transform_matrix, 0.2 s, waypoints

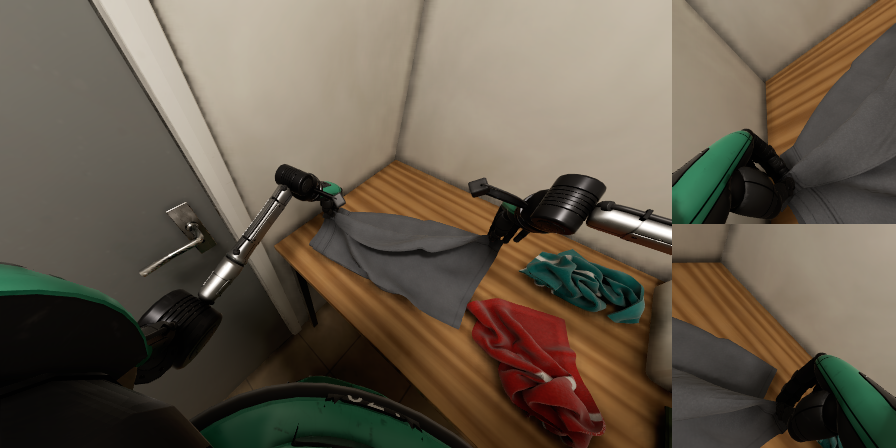R 502 -257 178, 0 1 -100, 95 -31 0, 0, tips 14 47 121, 17 59 125, 5 57 124, -12 53 122, -28 55 109. L 559 139 105, 3 0 -100, -95 32 -2, 0, tips 18 -47 121, 16 -62 125, 4 -59 124, -12 -55 122, -28 -57 109. Base. Head 14 46. Camera 112 -2 590, 63 18 -75, 25 -97 -3
right matrix: 0.305 0.952 0.000 0.502 0.952 -0.305 0.005 -0.257 0.005 -0.002 -1.000 0.178; gripper: 0.000; thumb: 0.014 0.047 0.121; index: 0.017 0.059 0.125; middle: 0.005 0.057 0.124; ring: -0.012 0.053 0.122; little: -0.028 0.055 0.109
left matrix: -0.324 -0.946 0.025 0.559 -0.946 0.324 -0.001 0.139 -0.007 -0.024 -1.000 0.105; gripper: 0.000; thumb: 0.018 -0.047 0.121; index: 0.016 -0.062 0.125; middle: 0.004 -0.059 0.124; ring: -0.012 -0.055 0.122; little: -0.028 -0.057 0.109
base: 0.000 0.000 0.000
head: 0.251 0.799

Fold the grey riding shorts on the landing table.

right matrix: 0.338 0.941 -0.008 0.492 0.941 -0.338 0.004 -0.274 0.001 -0.009 -1.000 0.178; thumb: 0.020 0.077 0.103; index: 0.020 0.036 0.116; middle: 0.005 0.048 0.120
left matrix: -0.349 -0.937 0.037 0.562 -0.937 0.349 -0.007 0.121 -0.007 -0.037 -0.999 0.106; thumb: 0.020 -0.074 0.104; index: 0.020 -0.038 0.115; middle: 0.005 -0.049 0.120; little: -0.027 -0.057 0.109
base: 0.000 0.000 0.028
